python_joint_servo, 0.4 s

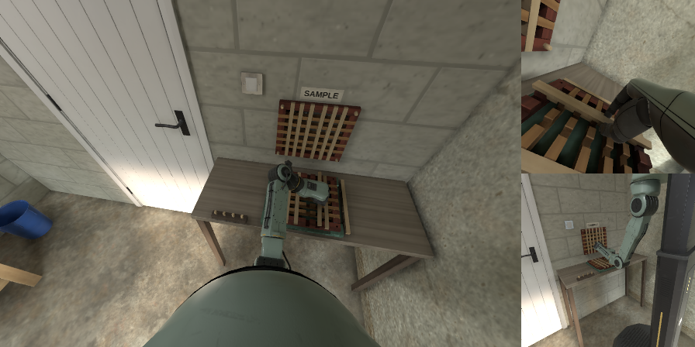R joints 7 20 88 -56 -99 83, 601 -250 58, 7 -32 -94, -20 -93 30, 2, tips 19 42 149, 21 72 150, 9 54 76, -14 52 67. Torso joints 619. Base. Head 1 49. Camera 108 2 796, 65 1 -76, 2 -100 0
arm.servo_j([0.115, 0.356, 1.528, -0.976, -1.720, 1.455])
arm.gripper.move(0.002)
arm.move_thumb(0.019, 0.042, 0.149)
arm.move_index(0.021, 0.072, 0.150)
arm.move_middle(0.009, 0.054, 0.076)
arm.move_ring(-0.014, 0.052, 0.067)
torso.move(0.619)
base.move(0.000, 0.000, 0.000)
head.move(0.022, 0.856)

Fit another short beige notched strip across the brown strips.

arm.servo_j([0.110, 0.351, 1.507, -0.973, -1.708, 1.479])
arm.gripper.move(0.000)
arm.move_thumb(0.022, 0.054, 0.145)
arm.move_index(0.023, 0.061, 0.146)
arm.move_middle(0.008, 0.054, 0.076)
head.move(0.022, 0.859)
